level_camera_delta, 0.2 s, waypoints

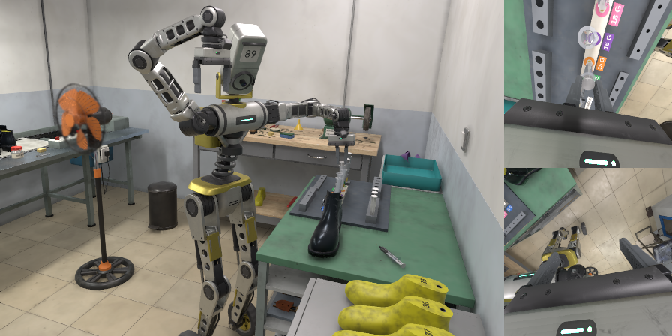R -120 108 1237, 0 100 0, -67 0 -74, 110. L 424 450 1683, 10 99 -7, -93 12 35, 22. Base. Camera 624, 1 28 96, 100 -4 0

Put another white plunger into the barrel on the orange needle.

R499500500 L499499500501500501492 B500500500
